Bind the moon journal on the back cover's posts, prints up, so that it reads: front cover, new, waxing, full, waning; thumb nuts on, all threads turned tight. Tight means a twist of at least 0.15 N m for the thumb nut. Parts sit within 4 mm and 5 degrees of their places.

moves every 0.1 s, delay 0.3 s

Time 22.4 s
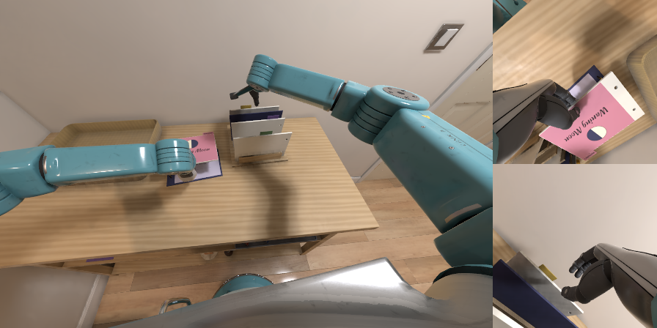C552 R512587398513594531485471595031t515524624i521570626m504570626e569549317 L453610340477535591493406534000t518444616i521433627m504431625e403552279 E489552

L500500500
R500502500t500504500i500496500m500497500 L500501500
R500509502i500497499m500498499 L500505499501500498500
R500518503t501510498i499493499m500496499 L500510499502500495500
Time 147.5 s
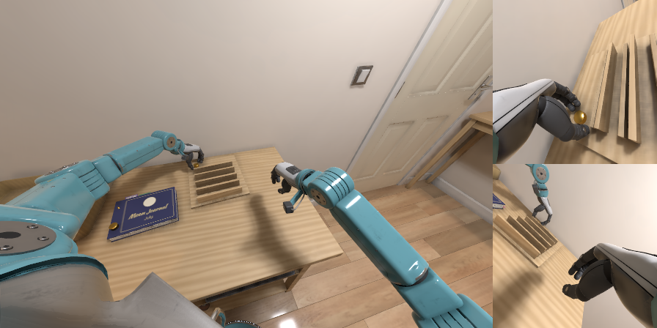C542 R531608342490596527466471589021t515528624i521565626m504565625e586590252 L442635398500600500458500409040t515481624i524426625m507426625e408572311 E528542

Lt500494500i500504500m500505500
hold
Li500504500m500505500
Lt500496500i500504500m500505500
Lt500496500i500504500m500505500
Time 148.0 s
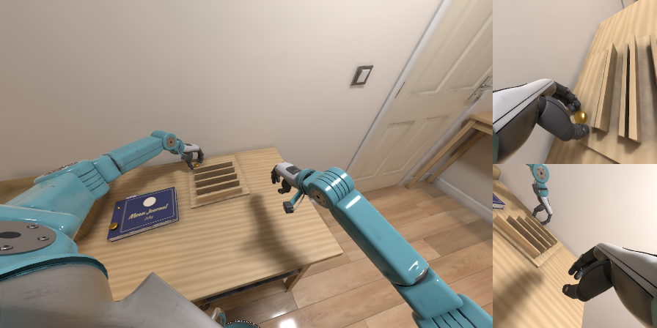C542 R531608342490596527466471589021t515528624i521565626m504565625e586590252 L442635398500600500458500409036t515478624i524428625m507428625e407572311 E528542

Lt500496500i500504500m500505500
Lt500496500i500504500m500505500
Lt500496500i500504500m500505500
Lt500501500i500504500m500501500
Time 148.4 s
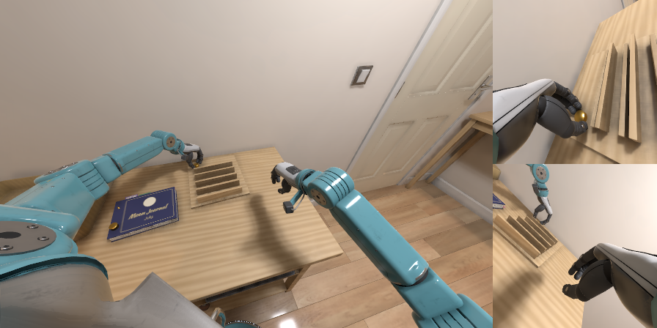C542 R531608342490596527466471589021t515528624i521565626m504565625e586590252 L442635398500600500458500409025t515473624i524433625m507434625e407572311 E528542

Li500505500
Lt500498499i499500500m500502499
Lt501490498i499501499m499505498
Lt501485496i499503498m499507497
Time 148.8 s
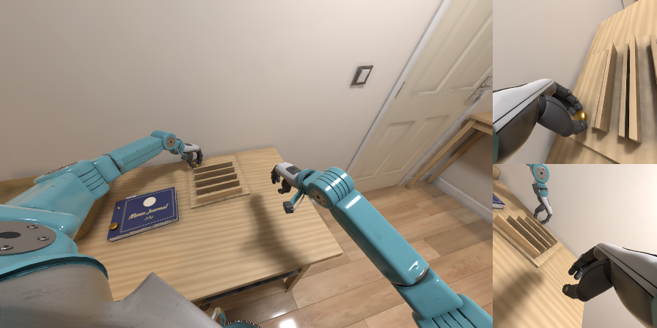C542 R531608342490596527466471589021t515528624i521565626m504565625e586590252 L442635398500600500458500409021t515472625i524437625m507437626e407572311 E528542

Lt501487497
Li500505499
hold
Lt500489497
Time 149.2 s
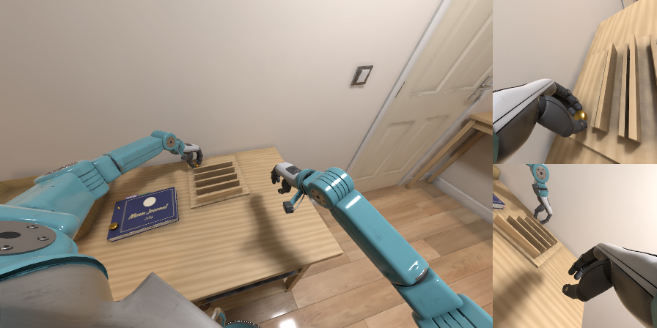C542 R531608342490596527466471589021t515528624i521565626m504565625e586590252 L442635398500600500458500409018t516470624i523436625m506438625e407572311 E528542

hold
L500496500
L501489499
L503481498
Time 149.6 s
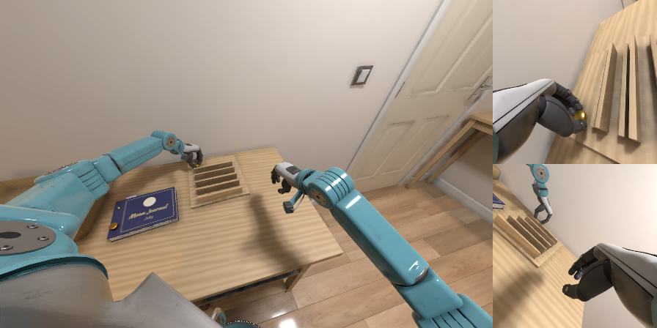C542 R531608342490596527466471589021t515528624i521565626m504565625e586590252 L442635398500600500458500409018t516470624i524437625m506438625e407572311 E528542

L506475495
L511473491500499500500
L518474485500497499500
L525479480500495499500t500488497i499506498m500507498
